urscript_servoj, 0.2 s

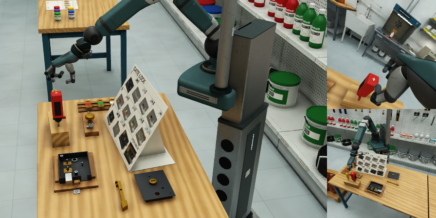R joints -49 34 93 8 13, 480 522 264, -1 19 -98, 78 62 11, 26, tips 16 19 107, 16 75 108, 6 44 74. Torso joints 695. Base. Camera -788 1656 1080, 49 -73 -48, -82 -57 3
servoj([-0.8595, 0.5990, 1.6225, 0.1464, 0.2308])
rq_move(187)
set_thumb([0.016, 0.019, 0.107])
set_index([0.016, 0.075, 0.108])
set_middle([0.006, 0.044, 0.074])
set_torso([0.695])
set_base([0.000, 0.000, 0.0000])

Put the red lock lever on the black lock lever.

servoj([-0.7621, 0.5673, 1.6552, 0.1701, 0.1326])
rq_move(186)
